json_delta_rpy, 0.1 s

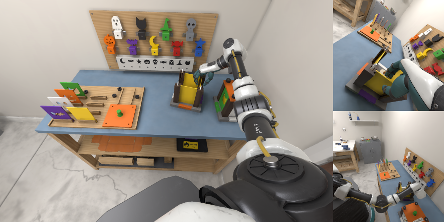R 516 -514 147, 7 9 -99, 66 74 12, 26, tips 15 27 124, 23 67 125, 6 68 125, -10 40 64, -21 39 58. Base. Head -29 49. Camera 78 -43 641, 55 -31 -78, -48 -88 1

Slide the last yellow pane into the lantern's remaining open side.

{"arm": {"position": {"x": 0.1, "y": 0.2, "z": 2.9}, "grip": 0.28}}
